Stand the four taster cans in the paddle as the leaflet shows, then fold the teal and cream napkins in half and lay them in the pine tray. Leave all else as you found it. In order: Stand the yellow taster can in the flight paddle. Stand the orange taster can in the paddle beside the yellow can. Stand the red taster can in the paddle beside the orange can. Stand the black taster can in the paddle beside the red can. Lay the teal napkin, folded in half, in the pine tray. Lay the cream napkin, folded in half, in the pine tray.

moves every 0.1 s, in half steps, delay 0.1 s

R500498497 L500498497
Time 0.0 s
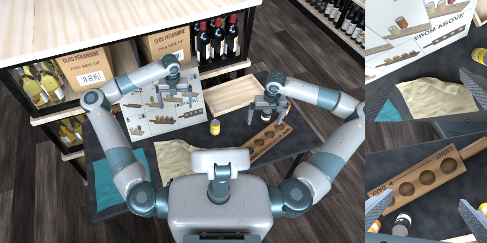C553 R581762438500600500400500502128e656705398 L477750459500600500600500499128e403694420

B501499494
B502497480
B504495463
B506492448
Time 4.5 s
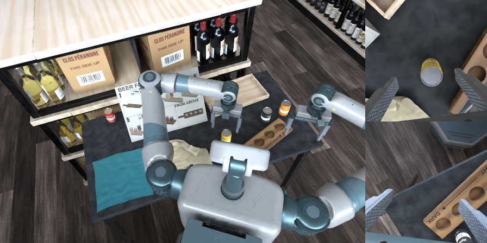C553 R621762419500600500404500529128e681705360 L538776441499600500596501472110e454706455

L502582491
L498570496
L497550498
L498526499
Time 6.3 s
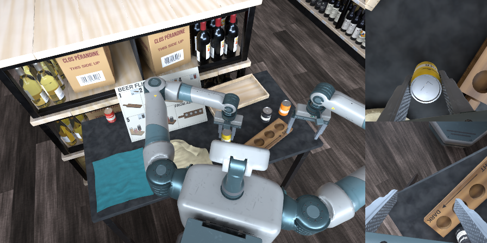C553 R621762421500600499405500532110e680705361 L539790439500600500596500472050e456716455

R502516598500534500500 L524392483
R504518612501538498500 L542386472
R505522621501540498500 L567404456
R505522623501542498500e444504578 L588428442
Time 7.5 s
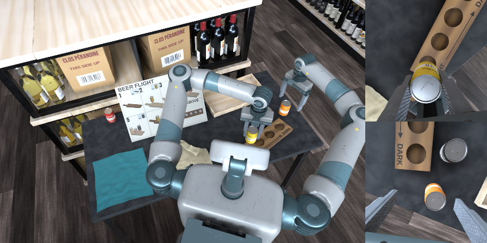C553 R624773479499600499447501585110e652709397 L565765423500600500596500472050e487697453

R500502526
hold
hold
R498498499501500498500
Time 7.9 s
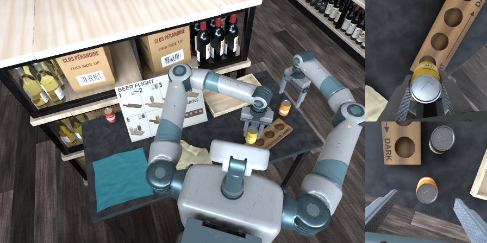C553 R624774484499600499452500587110e646710401 L565765423500600500596500472050e487697453

hold
hold
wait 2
R497494498
hold
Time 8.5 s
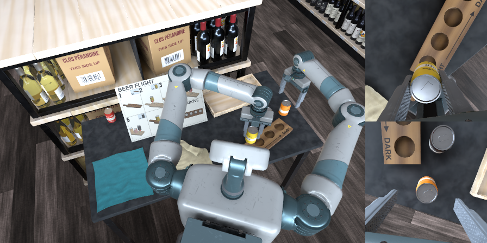C553 R624774484500600500452500587110e646710401 L565765423500600500596500472050e486697453

hold
hold
R495508496 L498506496
R494520495 L499518494
R491544495 L502542491
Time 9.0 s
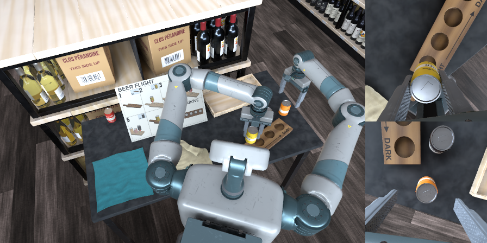C553 R624774484500600500452500587110e646710401 L565766423500600500596500472050e486697453

R491562495 L502562491
R492574497 L500578490
R495576496 L499580494
R497562498 L498570496
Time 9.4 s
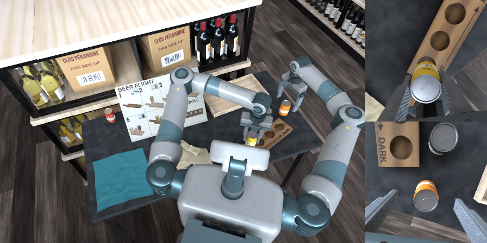C553 R623784484500600500452500588110e646715401 L566775422500600500596500472050e488703454

R497544498500500500460 L498554496
R497522498500500500460 L497540498
R498508496500500500460 L497532498
R498500496501500498476 L498526499
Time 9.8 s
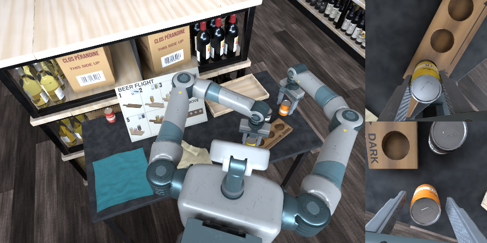C553 R623793484500600499452501588070e646720402 L566786421500600500596500472050e489711454

L498522499
R498498499
R498498499500500500500
L498500499
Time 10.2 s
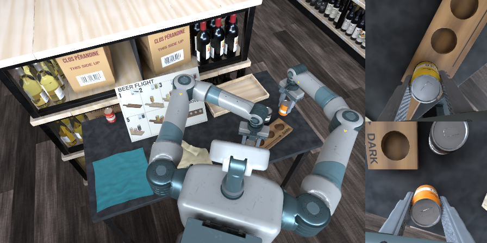C553 R623793483500600500452500588050e646720401 L566790421500600500596500472050e489714455

hold
hold
L498500499500500500531
hold
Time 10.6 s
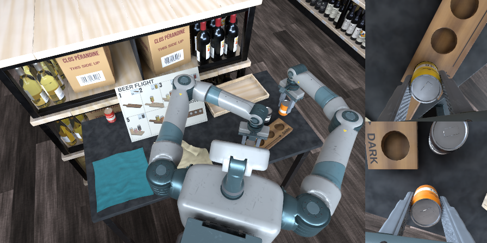C553 R623793484500600500452500588050e646720402 L566790421500600500596500472050e489714455

hold
hold
R498492499 L500492497
R498480499 L500480497
R498454496 L497454498
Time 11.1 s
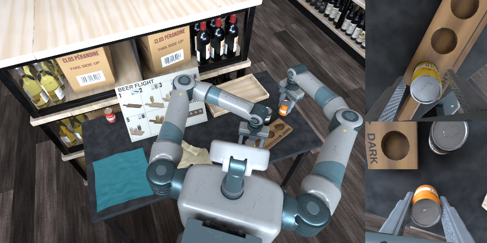C553 R623793484500600500452500588050e646720402 L566791421500600500596500472081e489714455

R495422493 L493424499e491448498
R488396483 L482406504500494500529
R473382469500502500500 L463404512500486500500
R457392448500504500500 L434422519500476500500
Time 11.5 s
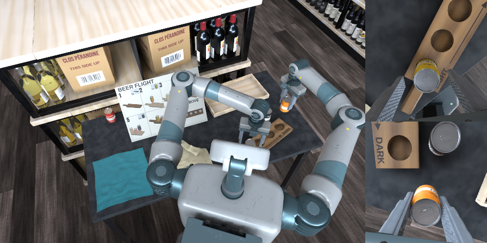C553 R622783483500600500452500587050e647714401 L565780422500600500596500473099e487706454

R440412428500506500500 L407448528500468500500
R425442411499508502500 L385472537500460500500
R417466399499508502500 L377488541500456500500
R413484394499508502500 L373496542500454500500
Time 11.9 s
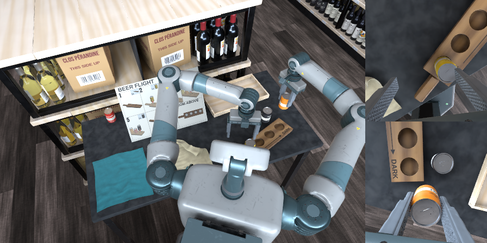C553 R614767472501600501454499589050e652706396 L551770426500600500599500490110e472700455

R413494391497508500500 L373500542499454502500
R413498391497508500500 L371500541499454502500e359502473
R411498392497508500500 L371498541499454502500
R415498395499508502500e501494498 L377498541500454500500
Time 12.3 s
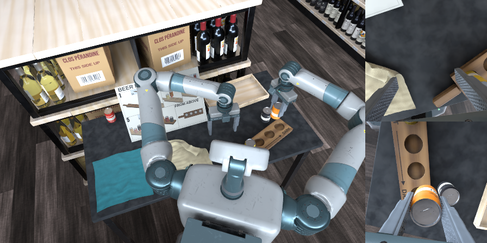C553 R599765455501600501459500591050e656705392 L530769434500600500598500517110e447701452

R420498401499506502500e495490503 L385498537502458501500
R433500417499506502500 L405498530502464501500
R450500438 L430498521500474503500
R471500459 L457498512499484502500
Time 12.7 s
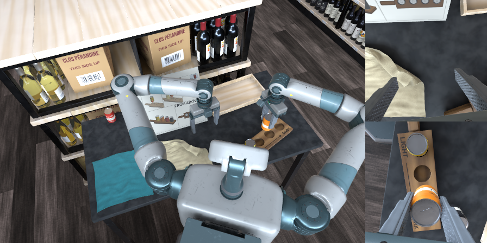C553 R585765438501600501462499593050e656703392 L510769441501600500591499542110e425701445

hold
hold
L501498498502500501500
R500498497
